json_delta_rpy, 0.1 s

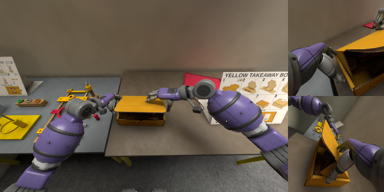R 456 -82 913, 10 27 -96, 34 90 28, 96, tips 15 -12 123, 22 110 122, 4 106 125, -12 107 122. L 493 146 858, 13 -32 -94, -98 13 -18, 88, tips 18 5 125, 24 -99 126, 4 -97 126, -12 -97 122. Base. Head -1 48. Camera 160 -2 1320, 66 -1 -75, -2 -100 0

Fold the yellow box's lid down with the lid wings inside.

{"right": {"position": {"x": -2.1, "y": 0.1, "z": -6.8}, "rotation": {"roll": -0.7, "pitch": 0.2, "yaw": 0.0}, "grip": 0.92, "index": {"index_x": -0.5, "index_y": -2.4, "index_z": 1.0}}, "left": {"grip": 0.84, "thumb": {"thumb_x": -0.4, "thumb_y": -4.3, "thumb_z": 0.5}, "middle": {"middle_x": 0.0, "middle_y": 1.1, "middle_z": 0.0}}}
